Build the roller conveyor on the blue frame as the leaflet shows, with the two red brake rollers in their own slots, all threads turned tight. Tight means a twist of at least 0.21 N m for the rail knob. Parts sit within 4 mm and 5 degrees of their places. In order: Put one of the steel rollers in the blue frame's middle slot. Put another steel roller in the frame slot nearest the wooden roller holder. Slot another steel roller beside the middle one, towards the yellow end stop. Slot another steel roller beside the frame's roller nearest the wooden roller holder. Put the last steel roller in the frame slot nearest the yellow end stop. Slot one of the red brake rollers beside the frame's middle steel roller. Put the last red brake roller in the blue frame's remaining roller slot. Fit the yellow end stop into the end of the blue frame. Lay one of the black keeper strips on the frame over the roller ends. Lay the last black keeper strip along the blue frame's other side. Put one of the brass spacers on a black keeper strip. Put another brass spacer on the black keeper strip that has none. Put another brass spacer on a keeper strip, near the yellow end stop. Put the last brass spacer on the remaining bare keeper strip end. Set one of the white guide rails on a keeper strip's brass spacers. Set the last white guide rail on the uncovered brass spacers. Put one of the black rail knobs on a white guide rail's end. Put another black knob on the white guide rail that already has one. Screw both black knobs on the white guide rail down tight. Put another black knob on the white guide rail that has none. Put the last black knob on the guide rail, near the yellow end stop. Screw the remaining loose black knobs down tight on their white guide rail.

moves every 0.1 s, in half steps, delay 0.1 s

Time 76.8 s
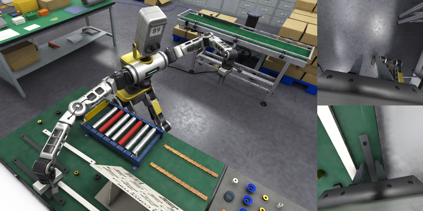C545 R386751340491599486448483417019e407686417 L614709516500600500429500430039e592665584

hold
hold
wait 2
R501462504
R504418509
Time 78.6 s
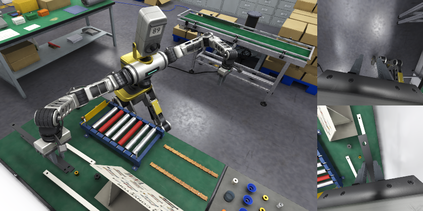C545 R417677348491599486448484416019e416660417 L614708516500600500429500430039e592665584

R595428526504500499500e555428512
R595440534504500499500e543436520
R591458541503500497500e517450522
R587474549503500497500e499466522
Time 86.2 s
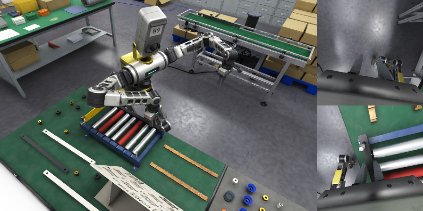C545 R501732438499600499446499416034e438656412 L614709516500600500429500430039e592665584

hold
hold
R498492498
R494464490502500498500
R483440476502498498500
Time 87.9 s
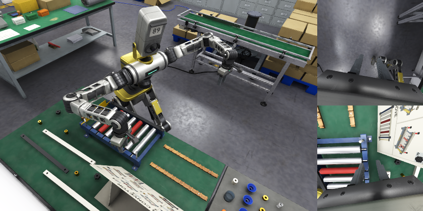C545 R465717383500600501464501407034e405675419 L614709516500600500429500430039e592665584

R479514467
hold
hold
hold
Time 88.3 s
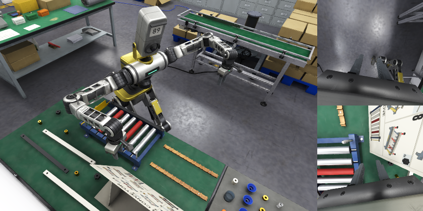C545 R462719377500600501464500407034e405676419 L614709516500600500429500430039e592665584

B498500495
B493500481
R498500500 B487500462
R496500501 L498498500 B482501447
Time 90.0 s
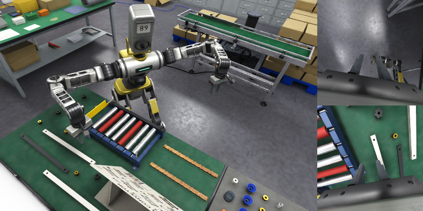C545 R415719397500600500441500419034e371676453 L598709491500600500413500451039e595665562

R413532450500496500500
R401530441500494500500
R401538441500494500500
R406548444500494502500
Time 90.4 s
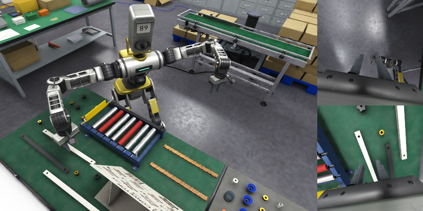C545 R395726386500600501444501417034e371679452 L598709491500600500413500451039e595665563

R426554457
R449552470498496502500
R475534484
R491512494
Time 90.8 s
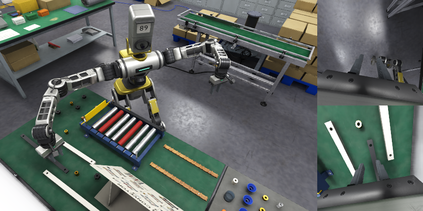C545 R382736378500600501446501416034e373679449 L598709491500600500413500451039e595665563

hold
hold
R487534503500500498500
R476568507
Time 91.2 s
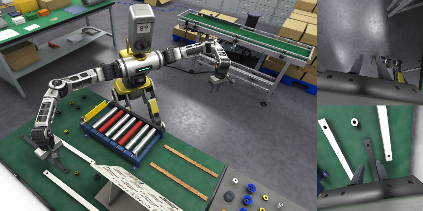C545 R380740377500600500447500415034e374680449 L598709491500600500413500451039e595665562

R480574508500500500500
R493554503e496520501
R502530500
R500514500
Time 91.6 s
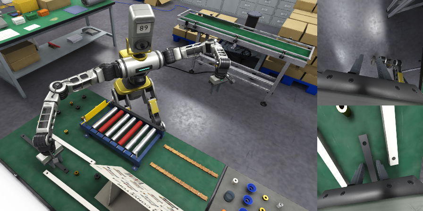C545 R377752379500600500447500415034e373684449 L598709491500600500413500451039e595665562

hold
hold
R500500500500500500466
hold
hold
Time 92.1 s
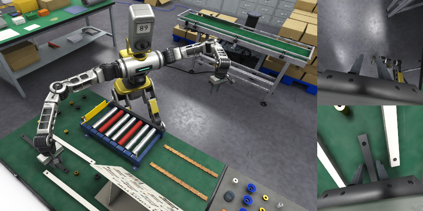C545 R377752378500600500447500415019e373684449 L598709491500600500413500451039e595665562

hold
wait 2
R504478501
R512454501
R532434505
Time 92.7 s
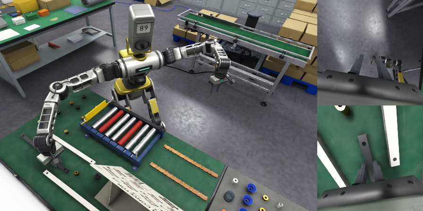C545 R378749379500600500446500416019e373683450 L598709491500600500413500451039e595665562

R556424508
R575420513
R587420514
R595426515
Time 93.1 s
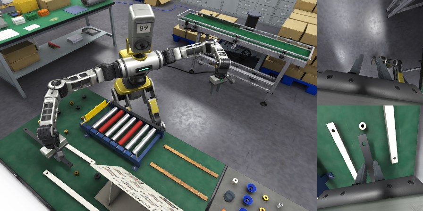C545 R390733380500600500446500416019e373680450 L598709491500600500413500451039e595665562

R603434515
R609446516
R613456517e537466473
R617468516
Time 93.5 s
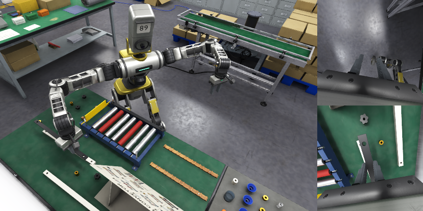C545 R410721383500600500446500416019e377676447 L598709491500600500413500451039e595665562

R618474512
R620480507
R621480501
R620480494
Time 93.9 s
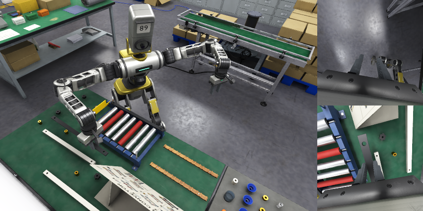C545 R438715385500600500446500416019e392668437 L598709491500600500413500451039e595665562

R618480486500500500500
R609484480e600476473
R595490480
R563500485
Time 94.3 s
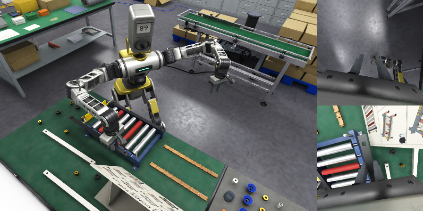C545 R463711382500600500446500416019e413664431 L598709491500600500413500451039e595665562

R533508491
R511508496
hold
hold
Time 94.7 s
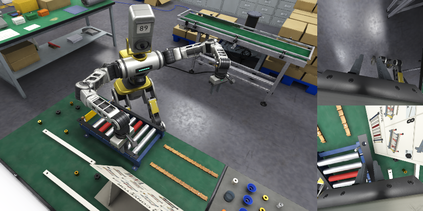C545 R469712380500600500446500416019e417664430 L598709491500600500413500451039e595665562

hold
hold
hold
R498498500
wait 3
R504502536503500505500
R508504565506500508500
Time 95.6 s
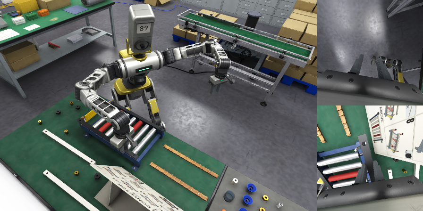C545 R469712381500600500446500416019e416664430 L598709491500600500413500451039e595665562

R505510550505498507500
R502516519
R502518502
R500512500
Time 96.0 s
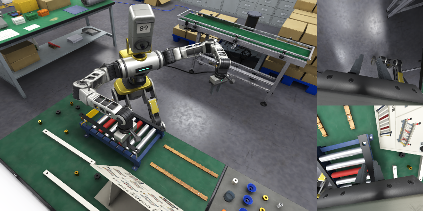C545 R470715389496600502447500415019e414664430 L598709491500600500413500451039e595665562

R500508500
R500508500
R500510500
R498510500
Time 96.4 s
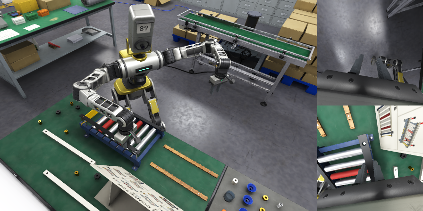C545 R470717389496600503447500415019e414665430 L598709491500600500413500451039e595665562

R498506500
hold
R500500502
hold
R500500500
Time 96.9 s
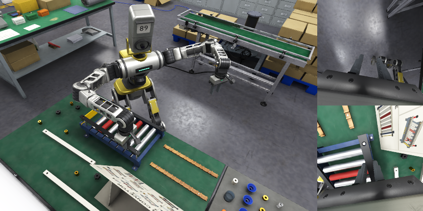C545 R470718389496600502447500415019e414666430 L598709491500600500413500451039e595665562

R500500500498500498500
R500502500497500495500
hold
R502500500500502498500
hold
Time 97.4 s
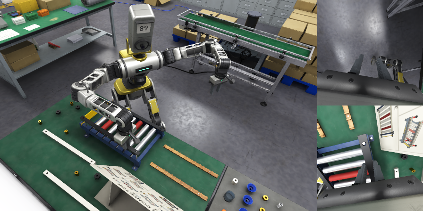C545 R470718389498600501447500415019e412666430 L598709491500600500413500451039e595665562

R500500502500502500500
R500500502
R500500502500504500500
hold
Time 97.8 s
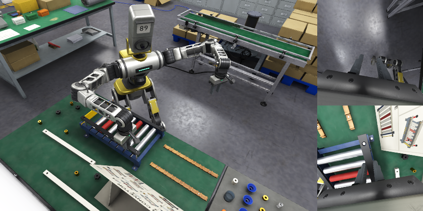C545 R470719390499600501446500416019e412666430 L598709491500600500413500451039e595665562

hold
R502504500
R500510500498502500500
R500510500
hold
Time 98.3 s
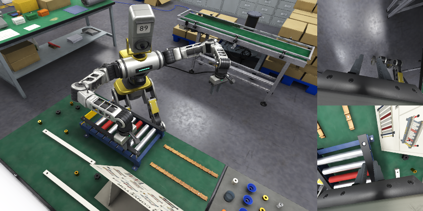C545 R470720390499600500446500416019e411666430 L598709491500600500413500451039e595665562

hold
hold
R500542498
R498580498500500498500
R497572497502500500500
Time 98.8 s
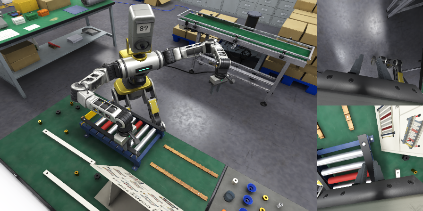C545 R470723389499600500446500416019e411668430 L598709491500600500413500451039e595665562

R498536500e500504500
Re502496500
hold
hold
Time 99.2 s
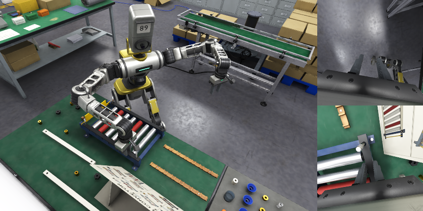C545 R470733389500600500446500416019e411671429 L598709491500600500413500451039e595665563

hold
R500502500500500500515
hold
hold
R500498500
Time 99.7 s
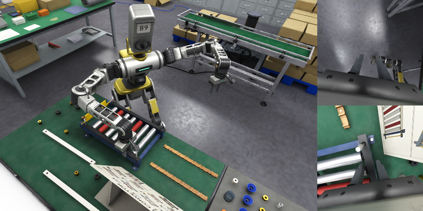C545 R470734389500600500446500416034e411671429 L598709491500600500413500451039e595665562

R500482500500504500500
R504454501500510500500
R513430505500524500500
R528420512500544500500
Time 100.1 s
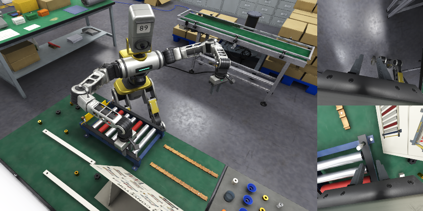C545 R471727389500600500442500419034e411668430 L598709491500600500413500451039e595665562

R537440519500548500500
R543482520500532500500
R534508514500516500500
hold
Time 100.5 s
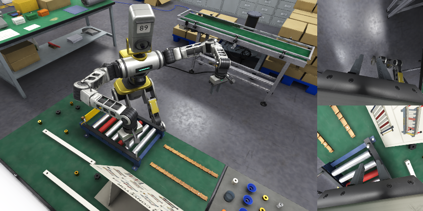C545 R477718393500600500423500437034e416664430 L598709491500600500413500451039e595665563

R503502503
hold
hold
hold
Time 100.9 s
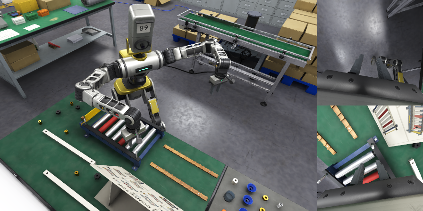C545 R480719394500600500421500439034e417665430 L598709491500600500413500451039e595665562

hold
B500500495
B500500487
B500500477
R498500500 B500500468
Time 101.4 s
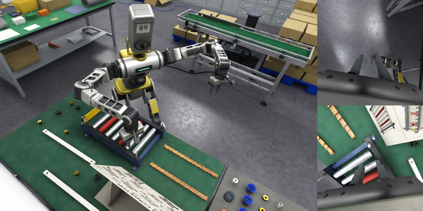C545 R474719393500600500419500442034e413665432 L597709487500600500411500454039e596665558

L498500498 B500500459
R498500500 B500500450
B500500443
R498500500 B500500436
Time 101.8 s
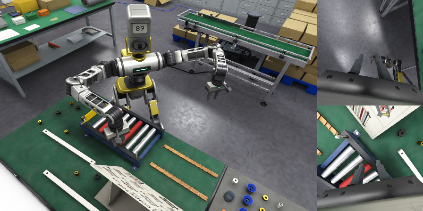C545 R453719394500600500411500454034e398665441 L588709469500600500406500467039e598665539

B500500430
B500500426
B500500422
L498500500 B500500420
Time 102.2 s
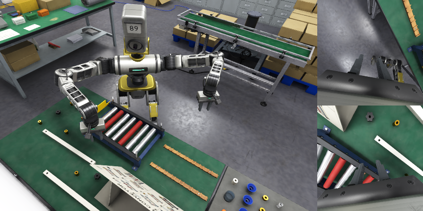C545 R422719401500600500403500474034e379665459 L570709445500600500401500488039e595665512

R498500500502502500500 B500500418
B500500418
B500500418
B500500421
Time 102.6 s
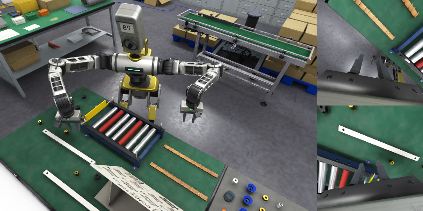C545 R390719417501600501400501499034e362665483 L544709423500600500401500513039e584665482

B500500424
R502500500 B500500428
B500500434
B500500440
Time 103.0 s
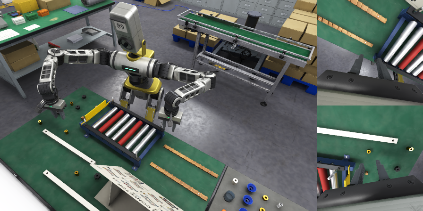C545 R366719437501600501402501521034e353665508 L517709410500600500406500534039e569665458

L502500498 B500500447
B500500455
L502500500 B500500464
R502500498 B500500473
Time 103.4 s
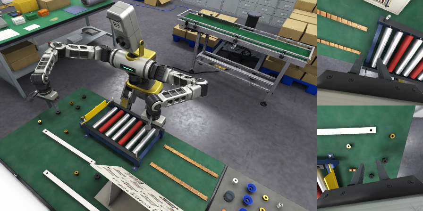C545 R353719452501600500406501534034e350665524 L499709405500600500412500547039e557665445

R502500498500498502500 B500500482
L502500500 B500500491
R500500498 B505500490
B514500477
